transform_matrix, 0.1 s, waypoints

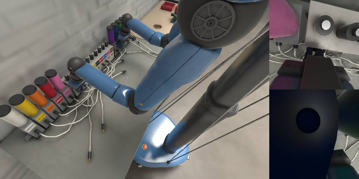R 582 -285 910, 23 1 -97, 3 -100 0, 14. L 562 209 908, 29 2 -96, 4 -100 0, 14. Base. Camera 96 460 1507, 25 -55 -80, -88 -47 5
right matrix: 0.972 0.034 0.234 0.582 0.033 -0.999 0.008 -0.285 0.234 0.000 -0.972 0.910; gripper: 0.014
left matrix: 0.957 0.039 0.288 0.562 0.036 -0.999 0.015 0.209 0.288 -0.004 -0.958 0.908; gripper: 0.014
base: 0.000 0.000 0.000

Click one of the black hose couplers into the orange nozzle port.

right matrix: 0.973 0.035 0.228 0.578 0.034 -0.999 0.009 -0.285 0.228 -0.001 -0.974 0.909; gripper: 0.000
left matrix: 0.957 0.031 0.287 0.557 0.028 -0.999 0.016 0.208 0.288 -0.008 -0.958 0.909; gripper: 0.000
base: -0.002 0.000 0.000
